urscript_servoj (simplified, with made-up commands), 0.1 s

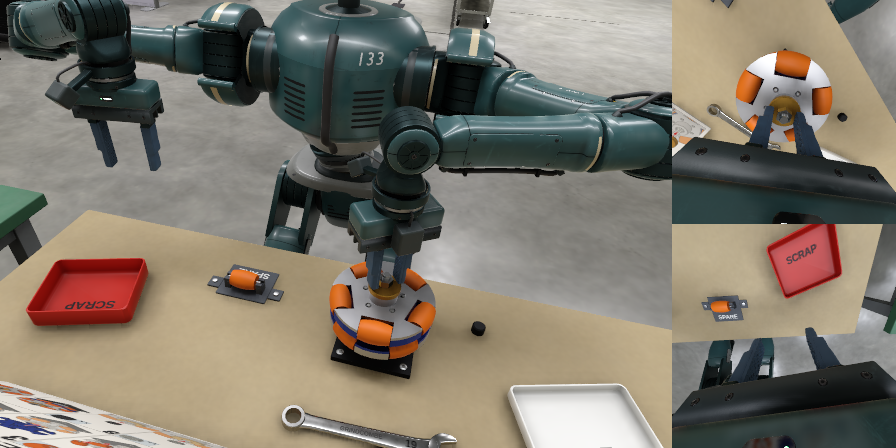R joints 107 68 -82 128 -70 105 -127, 327 -262 1019, 0 -1 -100, 17 -99 0, 58. L joints 102 45 -95 119 -81 89 107, 381 152 939, 0 0 -100, -55 83 0, 29. Torso joints 328. Base. Camera 837 174 1369, -78 -17 -61, -25 97 5
right: servoj([1.8669, 1.1849, -1.4276, 2.2267, -1.2210, 1.8314, -2.2159])
right: rq_move(119)
left: servoj([1.7731, 0.7889, -1.6514, 2.0816, -1.4124, 1.5548, 1.8686])
left: rq_move(188)
set_torso([0.328])
set_base([0.000, 0.000, 0.0000])

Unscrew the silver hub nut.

left: servoj([1.7550, 0.7910, -1.6310, 2.0876, -1.4273, 1.5651, 1.4078])
